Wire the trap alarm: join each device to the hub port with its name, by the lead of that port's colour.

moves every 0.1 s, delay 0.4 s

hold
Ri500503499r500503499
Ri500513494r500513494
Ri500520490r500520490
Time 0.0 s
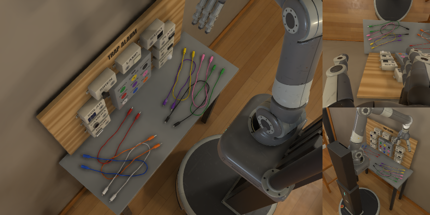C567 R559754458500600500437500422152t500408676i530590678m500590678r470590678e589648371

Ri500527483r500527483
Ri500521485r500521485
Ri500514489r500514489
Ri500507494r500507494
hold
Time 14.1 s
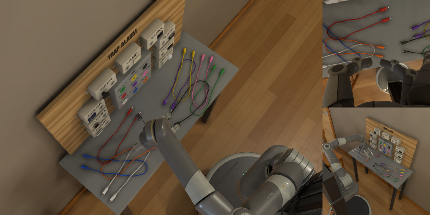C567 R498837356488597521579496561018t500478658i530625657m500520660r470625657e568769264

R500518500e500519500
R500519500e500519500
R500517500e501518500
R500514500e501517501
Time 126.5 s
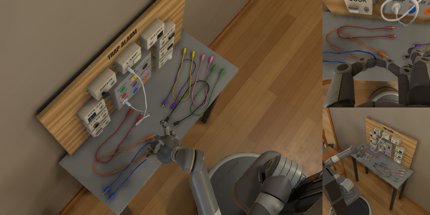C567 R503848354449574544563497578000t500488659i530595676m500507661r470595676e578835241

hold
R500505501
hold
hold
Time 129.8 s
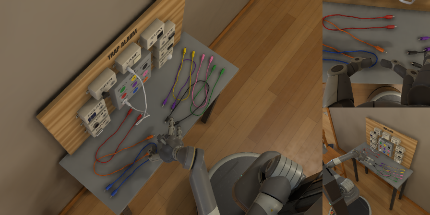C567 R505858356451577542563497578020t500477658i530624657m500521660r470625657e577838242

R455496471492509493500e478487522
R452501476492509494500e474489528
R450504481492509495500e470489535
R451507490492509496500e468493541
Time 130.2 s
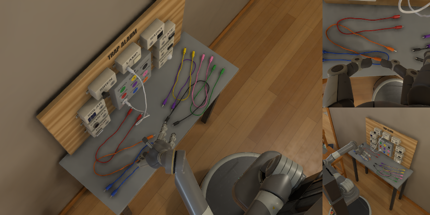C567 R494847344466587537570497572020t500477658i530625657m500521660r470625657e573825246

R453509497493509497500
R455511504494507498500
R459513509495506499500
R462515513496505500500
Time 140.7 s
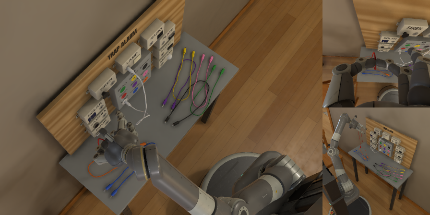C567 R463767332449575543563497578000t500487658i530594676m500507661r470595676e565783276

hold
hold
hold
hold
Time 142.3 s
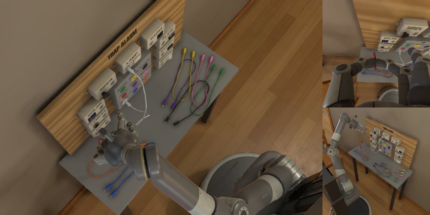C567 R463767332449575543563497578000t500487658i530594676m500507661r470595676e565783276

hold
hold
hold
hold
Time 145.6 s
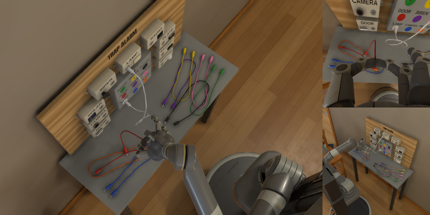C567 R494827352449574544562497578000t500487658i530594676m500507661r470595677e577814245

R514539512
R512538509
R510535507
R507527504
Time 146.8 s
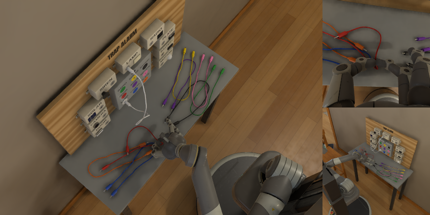C567 R508863362450574545562494578000t500487658i530594676m500507661r470596676e578834241

Ri500499500
hold
hold
hold
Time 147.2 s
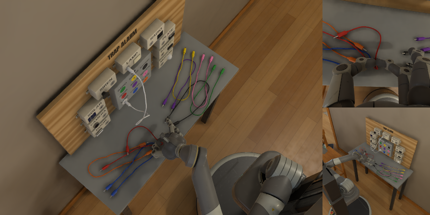C567 R508863362451574546562493578000t500488658i530595676m500507661r470595676e578835241

Rt500505496i500506498m500489492r500505498
Rt500497498i500515492m500501496r500512494
Rt500491499i500521488m500511498r500524485
Rt500490500m500513499r500516490
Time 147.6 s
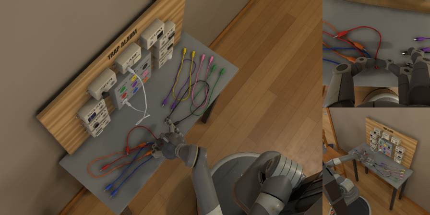C567 R508863362451574546562493578000t500488658i530594676m500507661r470595676e578835241

Ri500515489m500513501r500516489
Ri500511491m500508501r500510492
Rm500502501
hold
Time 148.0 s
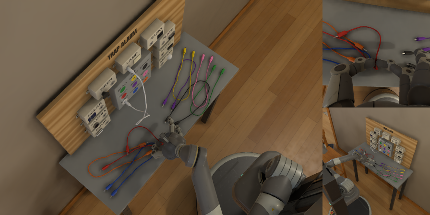C567 R508863362450574546562493578006t500483657i530611667m500513659r470612667e578835241

R500501500499500501500m500498500
R500502501498501502500t500500501
R500502501
hold
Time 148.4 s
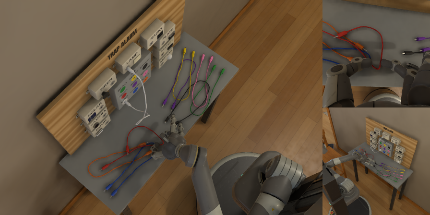C567 R508863362450574546562493578021t500477657i530624657m500522660r470624658e578835241

hold
R501499500
R501497500
R500495500
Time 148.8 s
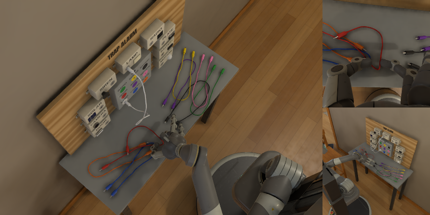C567 R508864362449574545563496578020t500477658i530625657m500521660r470624657e578835241

R499488497499499499500
R499480492499497499500
R494473485499491499500
R485471478500485498500e504472500
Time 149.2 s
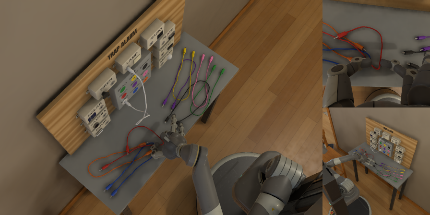C567 R508863362449574545563496578020t500477658i530625657m500521660r470624657e578835241

R475476474501479499500e499484502
R468484472502475500500e497482505
R464491475502473502500e495474509
R462496478503471504500e492470514
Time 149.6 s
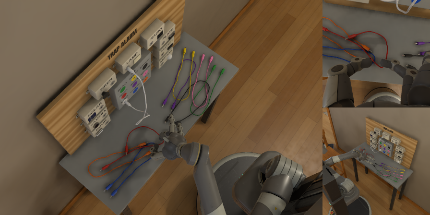C567 R506853357446575539555496584020t500477658i530625657m500521660r470624657e579825241

R460500483503470506500e486470520
R460503486502470507500e480470528
R460507490501470508500e474471536
R460510492500470510500e470475543
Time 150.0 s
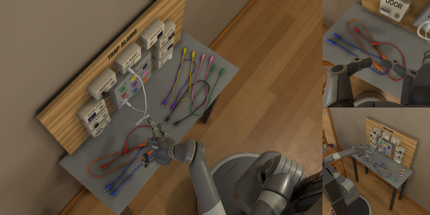C567 R492847345435574519520492598020t500477658i530625657m500521660r470624657e578816243

R463515493498473511500e471475547
R468519494498477510500e473483546
R477518494498483508500e478496535
R485518495498489506500
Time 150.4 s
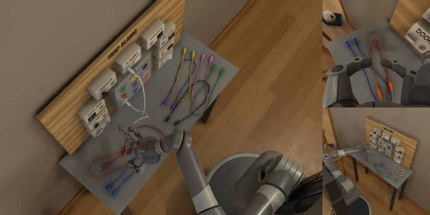C567 R474849338426566489475489596020t500477658i530625657m500520660r470624657e570804255

R493512497498495504500
hold
R501501500500500500500
hold
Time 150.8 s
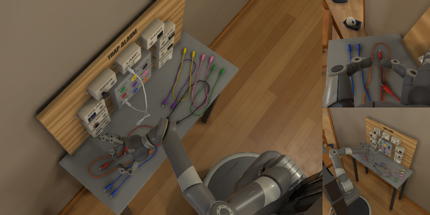C567 R461856334426556464448486584020t500477658i530625657m500520660r470624657e558797272

hold
hold
R507501502500498500500
R513502503500495500500
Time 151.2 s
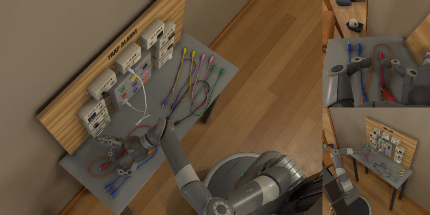C567 R460858333425554461446486583020t500477658i530625657m500520660r470624657e556798275

R511506504499491500500
R503511504499489500500
R487513503500491500500
R474512500500495499500e486519514
R471512498
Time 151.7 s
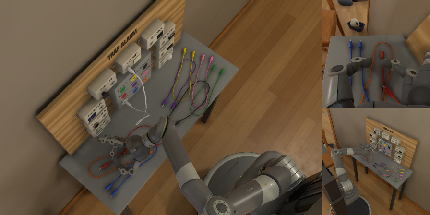C567 R463859334427554459443485581020t500477658i530625657m500520660r470624657e556796277

R475510498
R481506499
R487505500
R494503500
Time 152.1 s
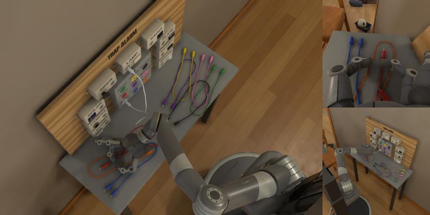C567 R459864335433554449433486573020t500477658i530625657m500520660r470624657e550799286

R498502500
hold
hold
hold
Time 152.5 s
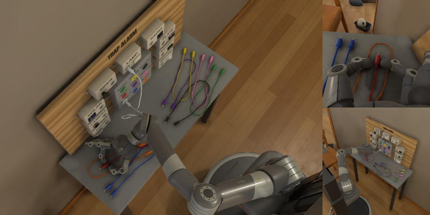C567 R450867334433554449433487573020t500477658i530625657m500520660r470624657e547805289

Rt500504500m500496500
Rm500495500
Rt500504500m500495500
Rt500504500m500495500
Rm500495500
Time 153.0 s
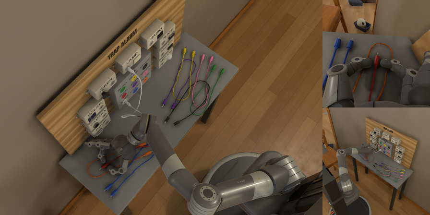C567 R449867334433554449433486573020t500477658i530625657m500520660r470625657e547805289

Rt500504500m500495500
Rt500504500m500495500
Rt500501499m500497498
Rt500506496i500495505m500489493r500495505
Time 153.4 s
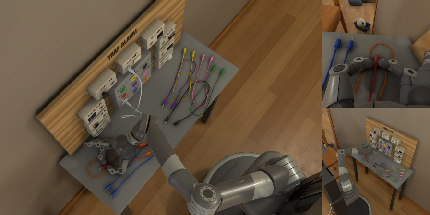C567 R449867334433554449433486573010t500481658i530625657m500514660r470625657e547805289

Rt500511494i500493506m500482489r500493506
Rt500513493i500493506m500480487r500493506
Ri500492506r500490508
Ri500492506r500490508
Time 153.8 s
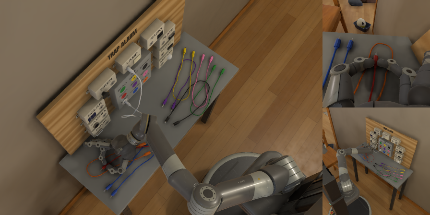C567 R449867334433554449433486573006t500483658i530625657m500512661r470625657e547805289

Ri500492506r500491507
Ri500492505r500492506
Ri500492505r500492506
R501501498t500515491i500493504m500476485
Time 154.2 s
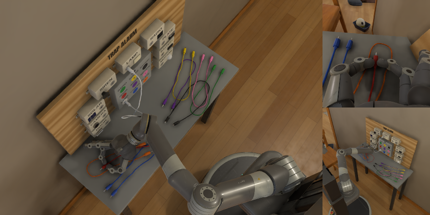C567 R449867334432554450434485573006t500483658i530615665m500512661r470618663e547805288

R506493494t500518488i500493504m500471479
R513482488t500519487m500470478e509486489
R517468485498501499500i500496502e515479483
R518458486499504498500t500518489i500497501m500472480r500498501e521474478
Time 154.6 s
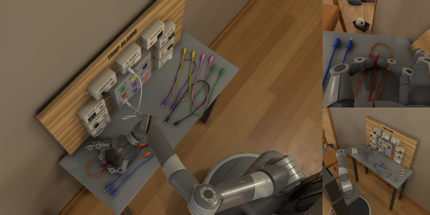C567 R449867335432554450434484573006t500483658i530606671m500512661r470616665e548805288

R515449491499510496500t500520487i500497501m500470477e526476472
R510445495499516495500i500497501e528483467
R505443498499519496500i500497501m500469477r500497501e527489467
R502442498499520497500r500496502e523495471
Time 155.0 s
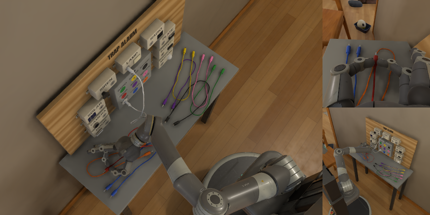C567 R455857330432554451435486575005t500483659i530599675m500512661r470608670e552799283

R499442498498520498500r500495503e520501473
R497442497498519500500r500494503e515505478
R495443497498519501500e511507482
R494443496498519501500e507509486
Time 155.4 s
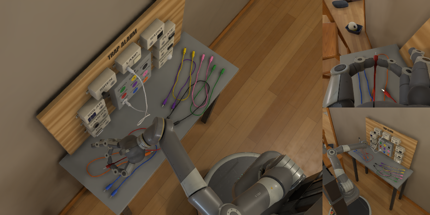C567 R459833328425558467454491588005t500484659i530595676m500512662r470605672e563791270

R492443496499519501500r500497501
R492444497499518502500
R493444499499516502500r500497501
R493443500499515503500e491497511
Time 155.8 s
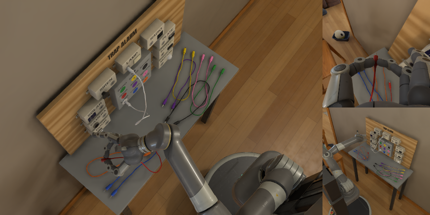C567 R457808327420558489482494598005t500484659i530595676m500512662r470599675e571792260

R493442502499513504500e489494516
R492444502499510504500e491488520
R492444505500508505500e492484523
R492444506500507507500e498479522
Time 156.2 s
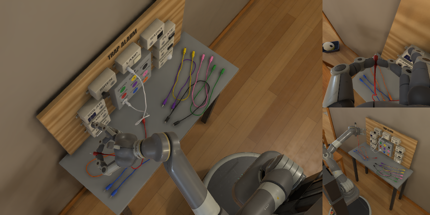C567 R454783327419557509508496600005t500484659i530595676m500512662r470595676e571793259

R491444506501506508500e502476523
R491444507501505509500e504474524
R490445507502505510500e503476526
R491447508502506510500
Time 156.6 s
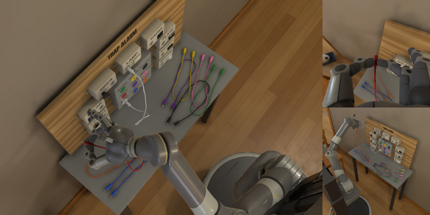C567 R450758328418553522524497597005t500484659i530595676m500512662r470595676e566788268

R498459510502509508500e500486523
R507476515501512505500e502492510
R521498519500510501500e509498486
R532518526498508498500e515502468
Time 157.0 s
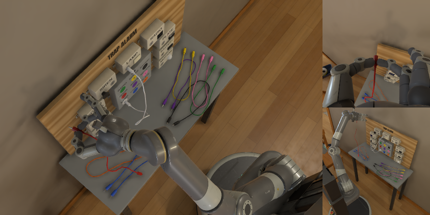C567 R446733331415542531533499594005t500484659i530595676m500512662r470595676e567777280

R538529528497507496500
R538533528497506495500
R537536526497505494500
R537538524497505494500
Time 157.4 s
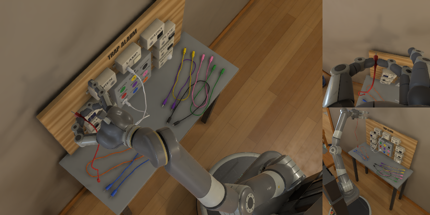C567 R452726339418538544547500588005t500484659i530595676m500512662r470595676e568773285

R535542520496506493500
R533546516496506493500e506513480
R531548513496505493500e501519480
R528550511496504494500e500519482
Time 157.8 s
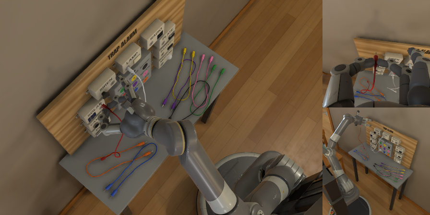C567 R468740351425545548554501584005t500484659i530595676m500512662r470595676e575775271

R525552511496503495500e504517482
R524552512497503495500e504516484
R519552515
R513553518499501498500
